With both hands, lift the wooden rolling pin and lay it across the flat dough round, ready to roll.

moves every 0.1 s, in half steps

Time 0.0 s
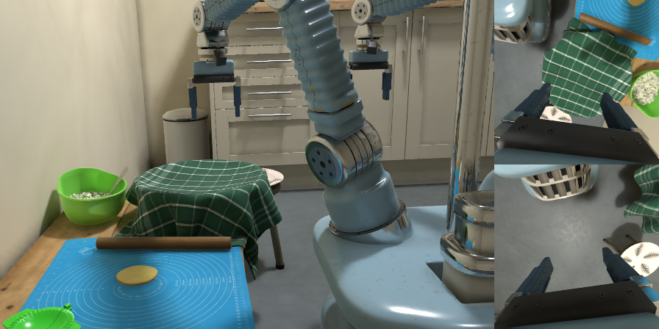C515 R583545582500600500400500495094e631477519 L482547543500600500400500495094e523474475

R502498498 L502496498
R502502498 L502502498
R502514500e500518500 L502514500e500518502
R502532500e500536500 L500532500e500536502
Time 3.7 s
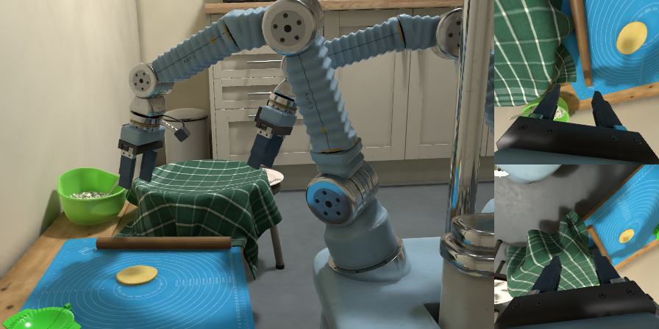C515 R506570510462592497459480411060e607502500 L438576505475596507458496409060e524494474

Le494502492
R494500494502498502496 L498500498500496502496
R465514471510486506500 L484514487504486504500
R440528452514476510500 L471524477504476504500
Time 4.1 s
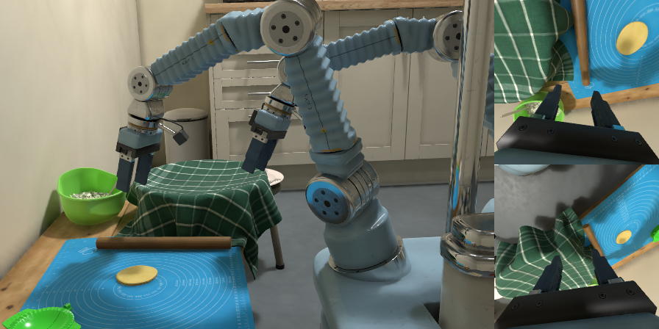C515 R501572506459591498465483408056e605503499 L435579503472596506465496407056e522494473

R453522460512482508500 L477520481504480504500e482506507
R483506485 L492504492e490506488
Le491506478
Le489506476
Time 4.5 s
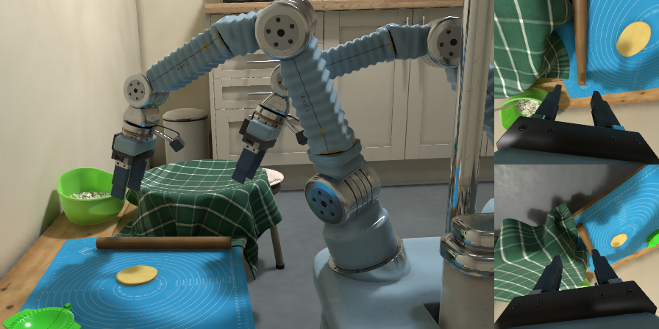C515 R497575503457590500470485406056e601505497 L433580502471595506471497404056e520495472

Le489508474
Le487510472
Le487512470
Le485514466
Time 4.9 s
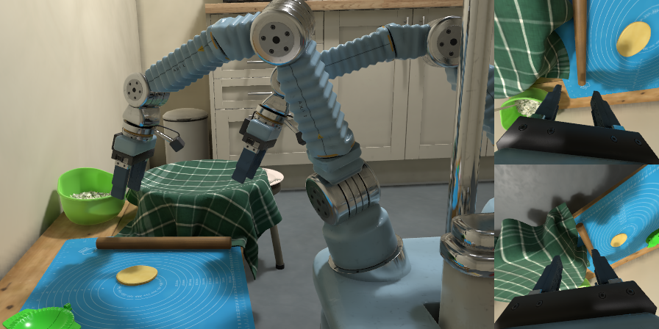C515 R497575503457590499470485406056e601505497 L433581502471595506471497404056e518497466

Le483516465
Le481520461
Le479522457
R498498500500498500497 L500498498500500500497e475526457
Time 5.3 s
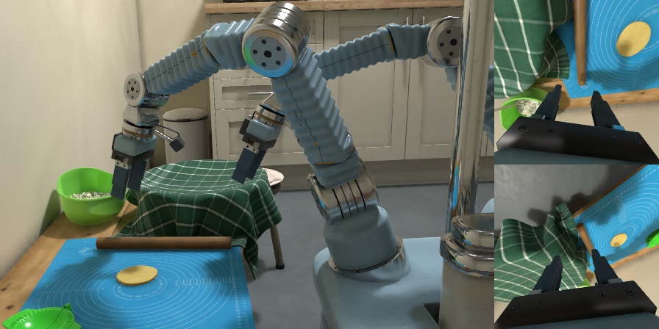C515 R497575503457590499470485406056e601505497 L433580502471595506471497404055e515501457

R477520485506488504500 L490514492502490502500e479516481
R451548466516478507500 L478532487504476504500e484504513
R445566460520472509500 L476542487504472506500
R455564471518474509500 L482540491504474506500
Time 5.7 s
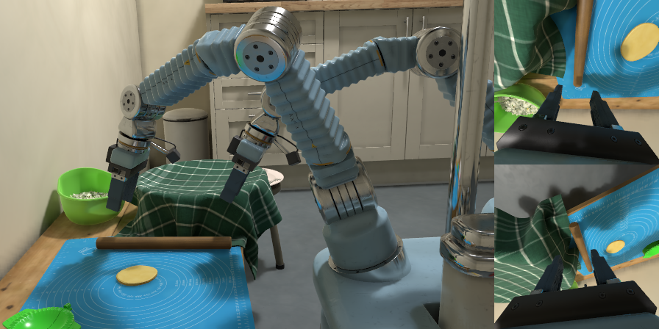C515 R489585497453588502485494401053e594510494 L429588500468595503485498401053e512502457

R472554487514480508500 L490530494504480504500
R484544493510486506500 L494522496504484504500
R494524498506492504500 L498510498
R498508498504496502500 L500502500
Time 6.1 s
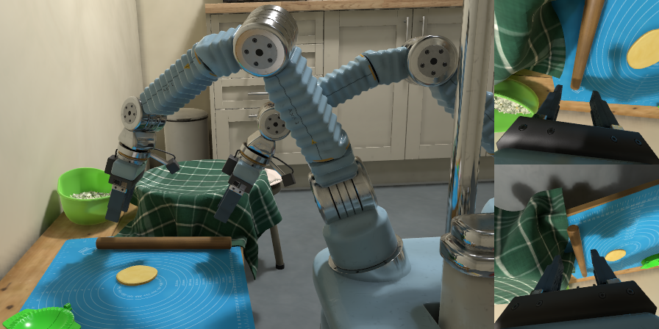C515 R486592496450587503494500400053e590514493 L428592499466594502494500400053e511501463

R500498500
hold
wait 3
R502494500 L502494498
L504492498
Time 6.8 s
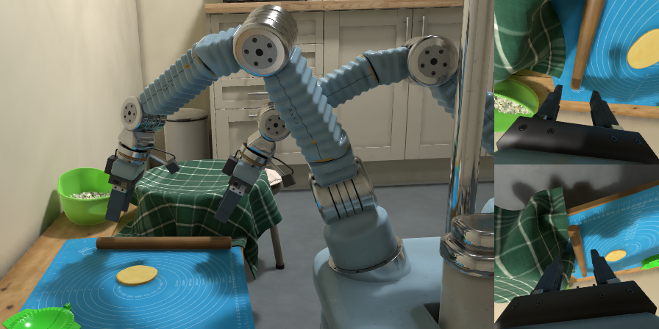C515 R485592496450587503494500400053e590514493 L428592499466594502494500400053e511501463

R502494500
L502496500
hold
hold
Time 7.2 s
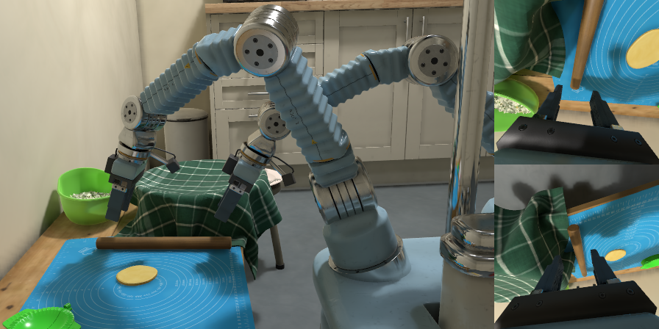C515 R486592496450587503494500400053e590513493 L428592499466594502494500400053e511501463

L502496500
Le494506486
Le489514472
R494502498500500500495 L500502500500498500495e485516474
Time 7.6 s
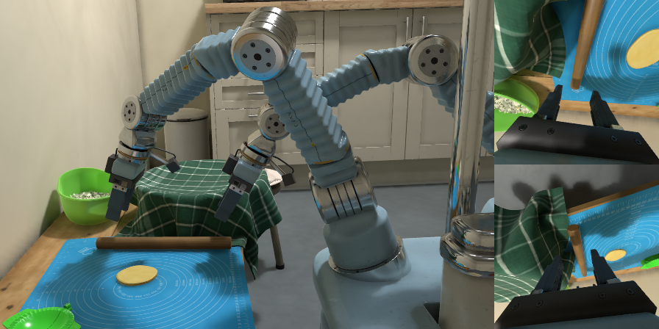C515 R486592496450587503494500400052e590513493 L428592499466594502494500400053e510502460

R478510501 L498518500
R464522501498500500500 L496536500
R462538501 L492546500e475506523
R466550501 L490550500e466516509
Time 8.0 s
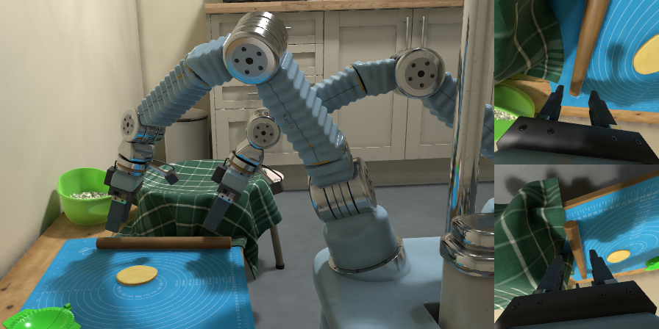C515 R479598496450587502494499400048e585519494 L426600499466594502495500400048e507504461

R472556501 L490550502e462526497
R478554503 L492548502e464528493
R484542503 L492536500e470524491
R490524500 L496522500e478518491
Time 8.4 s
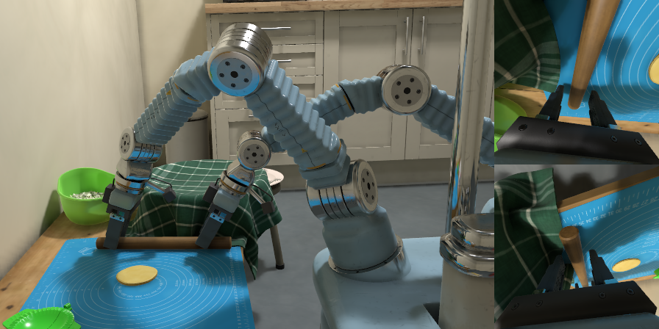C515 R474608496450587502494499400048e579527494 L425609499466594502495500400048e500508461

R498512500
hold
L500496498
R500496500500500500460 L500496498500500500460
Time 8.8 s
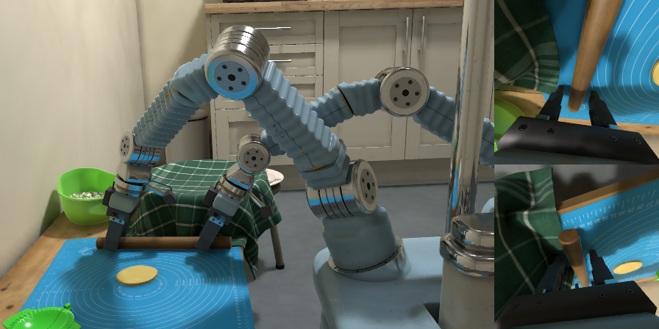C515 R474609496450587502494500400048e578528494 L424610499466594502495500400047e499509460

R500496500500500500460 L500496500500500500460
R500496500500500500460 L500496500500500500460
R502496500500500500470
hold
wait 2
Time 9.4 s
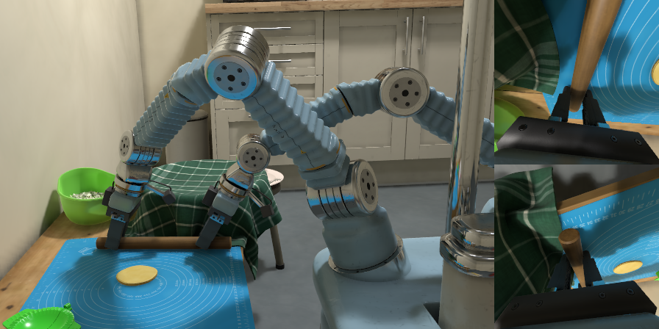C515 R474609496450587502494500400026e578528494 L424610499466594502495500400026e498509460

hold
Le496506492
Le489520470
Le484534450
Le480546439
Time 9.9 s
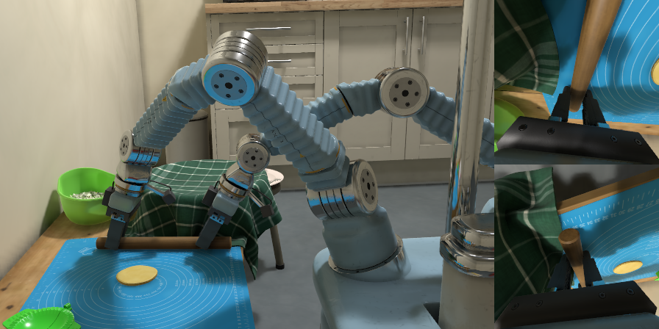C515 R474609496450587503494500400026e578528494 L424610499466594501495500400026e497512455

Le478552437
R500496498 Le476558437
L500496500e476566439
Le478562451
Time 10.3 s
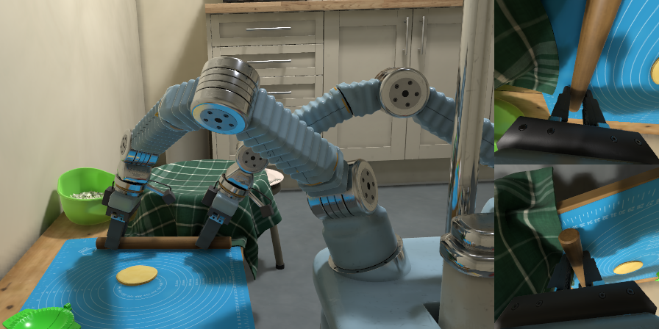C515 R474609496451587503494500400026e578528493 L424610499466594501495499400026e493523443

Re500502514
Re501502526
Re501504532
R502490498e503504530 L500490500
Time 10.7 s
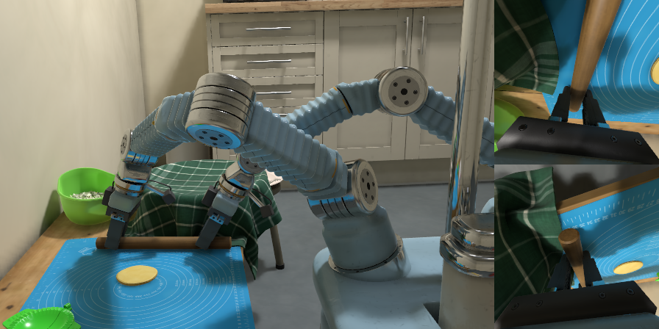C515 R474609496451587503494500400026e578528497 L424610499466594501495499400026e492527440

R500472496e507496518 L500472496
R498452486e508490504 L498450488
R493436468 L493436470
R488434448 L486434450e529498469
